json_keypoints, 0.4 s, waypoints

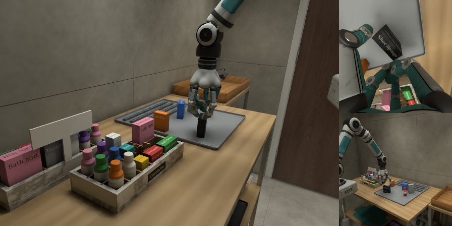R 527 -64 100, 0 0 -100, -12 99 0, 72, tips 0 -75 147, -17 6 112, 17 23 147, -17 23 147, 5 1 133. Base. Camera 377 707 354, 32 -89 -32, -94 -35 5
{"arm": {"points": [527.5, -63.8, 220.1, 532.6, -110.0, 100.3, 521.7, -18.2, 100.0], "thumb": [0.0, -75.1, 147.1], "index": [-16.9, 6.1, 111.7], "middle": [16.9, 23.3, 147.0], "ring": [-17.0, 23.3, 146.8], "little": [4.9, 0.8, 133.4]}, "base": [0.0, 0.0, 0.000]}

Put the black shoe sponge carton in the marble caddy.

{"arm": {"points": [527.6, -63.7, 212.4, 532.7, -109.7, 92.5, 521.8, -18.3, 92.3], "thumb": [0.0, -75.4, 147.0], "index": [-21.2, 6.9, 102.9], "middle": [16.8, 23.2, 147.0], "ring": [-17.0, 23.2, 146.9], "little": [12.0, 4.1, 125.7]}, "base": [-0.2, -0.4, 0.000]}
